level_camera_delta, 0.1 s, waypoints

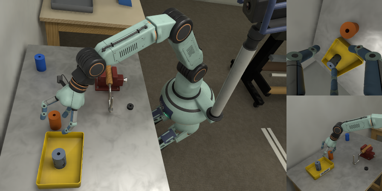R -162 700 461, -38 86 -33, 90 43 9, 83, tips 0 -49 147, 42 25 146, -43 25 147. Base. Camera 828, 15 73 66, 98 -20 0

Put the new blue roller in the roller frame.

R490501529502506499500t500500500i500500500m499500499 B500500500
